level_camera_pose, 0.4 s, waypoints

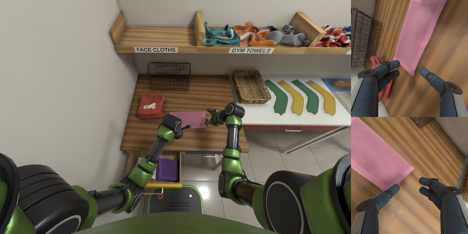R 234 760 490, -8 77 63, 67 -43 61, 40, tips 0 -29 145, 12 28 146, -12 28 147. L 12 759 416, 5 74 67, 27 64 -72, 40, tips 0 29 145, 12 -28 146, -12 -28 147. Base. Head 0 57. Camera 1639, 0 84 54, 100 0 0
R559690372492577563567457561040t500500500i500500500m500500500 L503690354505574567527564428040t500500500i500500500m500500500 B500500500 E500500

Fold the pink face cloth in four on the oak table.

R559686382492586551594489533040 L517686357499582557563545437040
